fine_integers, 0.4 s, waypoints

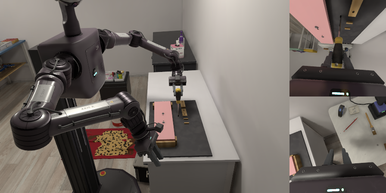R 455 -305 223, 45 -8 -89, -17 -99 0, 26. L 506 301 176, 9 -85 -53, 99 11 0, 33. Base. Camera 551 -907 863, -18 85 -50, 98 17 -7
45457,-30489,22269,30074,-2537,7190,2620,50635,30064,17637,15009,16754,-8390,3264,0,0,0

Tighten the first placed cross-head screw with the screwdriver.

45488,-30543,22266,30066,-2535,7191,2620,50442,29858,16762,17009,18963,-6209,34,-12,7,-1
